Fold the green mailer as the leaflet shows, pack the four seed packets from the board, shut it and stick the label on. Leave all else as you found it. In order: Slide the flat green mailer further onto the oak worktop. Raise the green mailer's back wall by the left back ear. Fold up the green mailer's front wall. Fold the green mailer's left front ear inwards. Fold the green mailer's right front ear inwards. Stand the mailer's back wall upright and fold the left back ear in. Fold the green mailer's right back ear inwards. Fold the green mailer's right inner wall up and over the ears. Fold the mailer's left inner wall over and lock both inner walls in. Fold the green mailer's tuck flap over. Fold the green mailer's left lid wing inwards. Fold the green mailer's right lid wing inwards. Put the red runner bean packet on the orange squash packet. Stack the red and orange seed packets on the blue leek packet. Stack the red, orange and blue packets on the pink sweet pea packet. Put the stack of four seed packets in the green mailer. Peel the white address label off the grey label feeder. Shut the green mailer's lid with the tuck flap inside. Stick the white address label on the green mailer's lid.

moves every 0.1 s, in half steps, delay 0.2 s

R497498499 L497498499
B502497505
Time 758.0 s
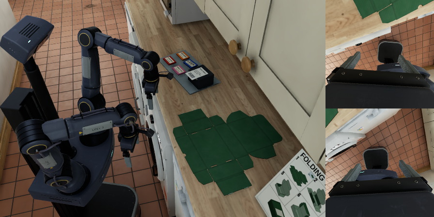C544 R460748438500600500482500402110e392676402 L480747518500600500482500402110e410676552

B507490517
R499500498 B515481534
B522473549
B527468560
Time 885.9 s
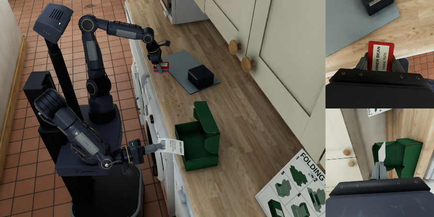C544 R490746446596500527500600500000e391683448 L489762601528596498492500400057e397685602

B502492503
B502492503
B501493502
B501495502
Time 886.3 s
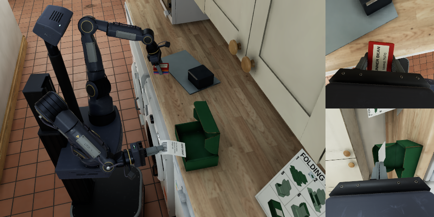C544 R492746443596500528500600500000e393683444 L489762599528596498493500400057e397685598

B501497501
hold
hold
B500498501
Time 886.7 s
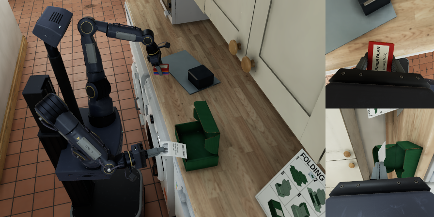C544 R493746441596500528500600500000e394683442 L489762597528596498494500400057e397685596

B501497502
B501495502
B501494502
B501492503
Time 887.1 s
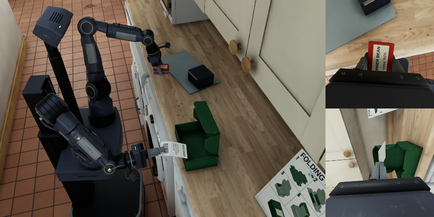C544 R493746441596500529500600500000e394683441 L489762597528596498494500400057e397685595

B502491504
B502490504
B502490504
B502490504
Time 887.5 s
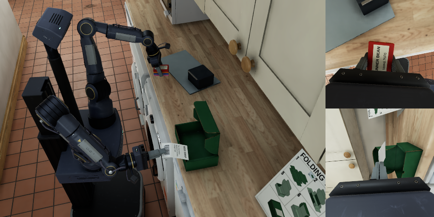C544 R495746439596500529500600500000e395683439 L489762594528596498495500400057e397685592

B502490504
B502490504
B502490504
B502491503
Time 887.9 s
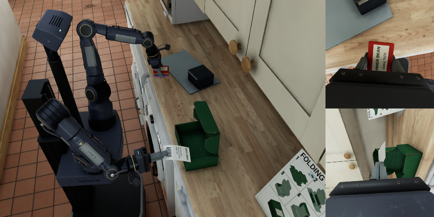C544 R497746436595500531500600500000e397683434 L489762591528596499496500400057e397685588

B502492503
B502493503
B501494502
B501496501
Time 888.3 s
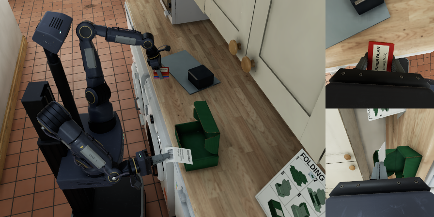C544 R498746433595500531500600500000e399683431 L489762588528596499497500400057e398685585

hold
hold
B500499501
B500497501
